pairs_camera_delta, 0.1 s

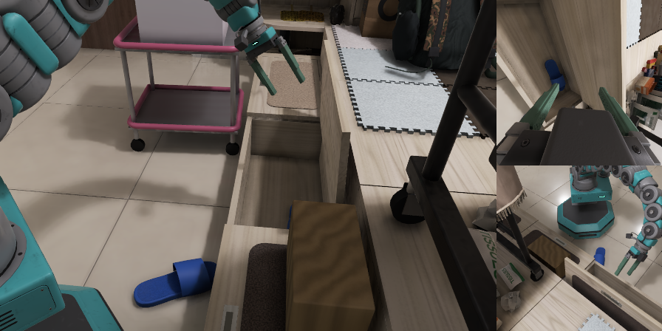R 95 -205 996, 55 76 35, 72 -22 -66, 80. Camera 853, 3 -81 -59

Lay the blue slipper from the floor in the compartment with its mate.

position x=-40 y=+23 z=-1 rotation rx=+2.3 ry=+7.1 rz=+6.6
